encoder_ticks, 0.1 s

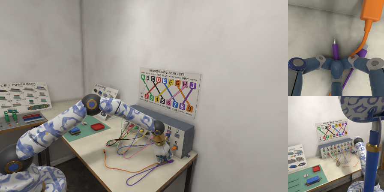R joints 13 51 -25 70 41 49 60, 665 -254 2, 36 3 -93, -32 -93 -16, 4, tips 0 -9 135, 9 7 135, 8 -3 125. Torso joints 426. Base. Camera 30 -677 561, 70 67 -24, 70 -71 6
2201,2629,1769,2847,2514,2608,2731,4,0,-9,135,9,7,135,8,-3,125,426,0,0,2048

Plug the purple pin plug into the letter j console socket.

2202,2635,1770,2843,2515,2607,2731,0,0,-3,132,3,2,132,1,-1,131,426,0,0,2048
